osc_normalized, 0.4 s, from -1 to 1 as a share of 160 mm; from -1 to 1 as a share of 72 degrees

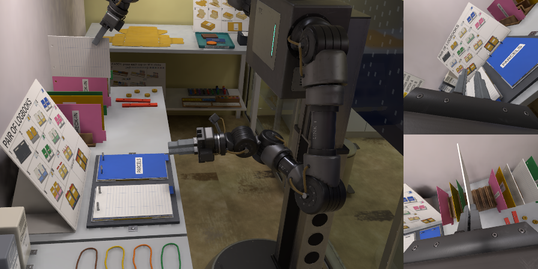R 648 -291 1175, 57 -8 -82, -14 -99 0, 2. L 441 171 987, 99 -11 -10, -14 -39 -91, 17. Base. Camera 613 1293 1616, -20 -87 -46, -98 20 5

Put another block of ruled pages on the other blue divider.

[-0.097, 0.578, -0.051, -0.001, -0.002, -0.041, 0.99, 0.123, -0.371, 0.167, -0.223, 0.028, -0.019, 0.69, 0.000, 0.000, 0.000]
